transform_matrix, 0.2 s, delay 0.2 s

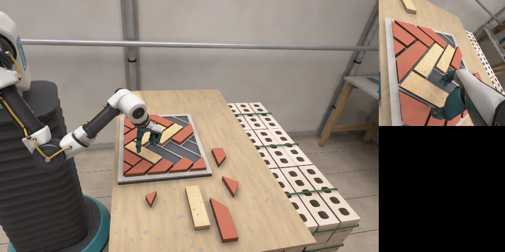R 448 -299 971, -15 -12 -98, 85 50 -19, 66, tips 15 7 125, 25 88 126, 7 87 126, -10 42 58, -22 41 53. Base. Camera 250 -1058 1616, 37 74 -57, 91 -40 8
matrix: -0.508 0.848 -0.150 0.448 0.861 0.496 -0.116 -0.299 -0.024 -0.188 -0.982 0.971; gripper: 0.066; thumb: 0.015 0.007 0.125; index: 0.025 0.088 0.126; middle: 0.007 0.087 0.126; ring: -0.010 0.042 0.058; little: -0.022 0.041 0.053
base: 0.000 0.000 0.000

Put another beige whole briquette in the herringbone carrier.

matrix: -0.313 0.942 -0.121 0.475 0.949 0.308 -0.060 -0.385 -0.019 -0.133 -0.991 0.981; gripper: 0.074; thumb: 0.015 0.002 0.125; index: 0.024 0.091 0.125; middle: 0.006 0.091 0.125; ring: -0.010 0.041 0.064; little: -0.022 0.040 0.057
